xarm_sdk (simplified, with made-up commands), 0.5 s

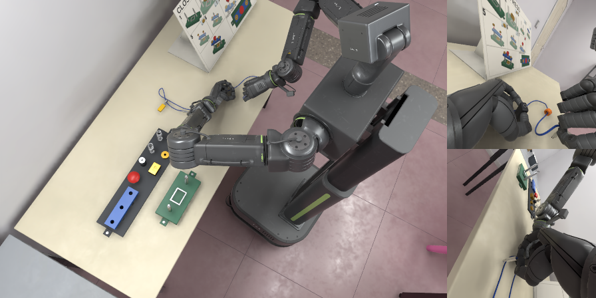R 343 -15 51, 41 -10 -91, 31 95 4, 0, tips 13 34 90, 19 43 92, 6 38 53, -9 36 47, -18 35 43. L 398 -3 34, -54 -74 -40, -82 57 5, 7, tips 14 -25 91, 15 -51 92, 5 -38 52, -9 -36 47, -18 -35 43. Base. Camera 80 643 1292, 15 -32 -94, -79 -60 8
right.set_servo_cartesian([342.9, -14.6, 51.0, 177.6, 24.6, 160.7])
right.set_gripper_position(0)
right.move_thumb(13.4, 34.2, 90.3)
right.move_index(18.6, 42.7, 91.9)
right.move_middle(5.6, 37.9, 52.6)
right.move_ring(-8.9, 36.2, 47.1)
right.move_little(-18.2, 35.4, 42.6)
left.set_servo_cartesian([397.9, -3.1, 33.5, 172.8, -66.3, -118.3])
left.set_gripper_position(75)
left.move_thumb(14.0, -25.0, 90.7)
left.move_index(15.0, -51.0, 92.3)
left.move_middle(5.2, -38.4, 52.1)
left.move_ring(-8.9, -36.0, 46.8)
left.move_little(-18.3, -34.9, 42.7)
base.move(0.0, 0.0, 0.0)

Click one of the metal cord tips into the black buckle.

right.set_servo_cartesian([327.0, -1.8, 26.8, 178.2, 7.9, 138.4])
right.set_gripper_position(5)
right.move_thumb(15.2, 40.6, 86.7)
right.move_index(16.8, 36.2, 87.2)
right.move_ring(-9.1, 36.3, 46.9)
right.move_little(-17.8, 35.4, 42.5)
left.set_servo_cartesian([398.2, -0.3, 27.6, 172.3, -65.9, -121.9])
left.set_gripper_position(0)
left.move_thumb(14.0, -33.1, 86.7)
left.move_index(16.3, -42.0, 87.3)
left.move_middle(5.2, -38.5, 52.0)
left.move_ring(-9.1, -36.2, 46.5)
left.move_little(-18.0, -34.9, 42.7)
